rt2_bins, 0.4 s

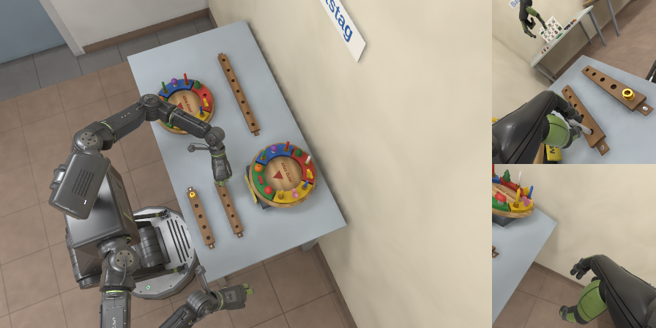R 351 -432 234, 5 -1 -100, 99 -15 5, 60, tips 15 9 125, 24 84 126, 6 84 125, -10 40 66, -21 39 60. L 455 34 90, -1 -6 -100, 17 98 -6, 3, tips 15 -37 124, 24 -55 126, 6 -55 125, -10 -40 61, -21 -40 55. Base. Camera 347 -509 1712, 14 33 -93, 93 -37 1

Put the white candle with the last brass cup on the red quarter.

0 128 128 128 128 128 128 94 128 128 128 128 128 128 128 128 128 128 128 128 128 128 128 103 128 173 128 128 128 255 128 128 128 128 128 128 128 128 128 128 127 125 128 127 126 128 128 128
